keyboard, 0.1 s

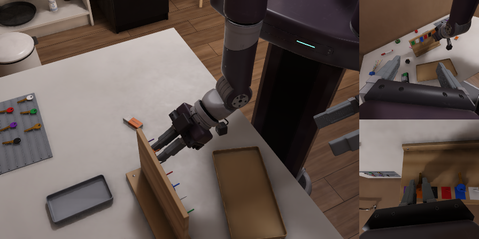R -44 723 527, -73 63 -27, 46 16 -87, 19. L 285 561 454, -87 47 -15, 6 39 92, 94. Base. Camera 852, 0 76 66, 100 0 0

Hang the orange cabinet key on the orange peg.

R> x5
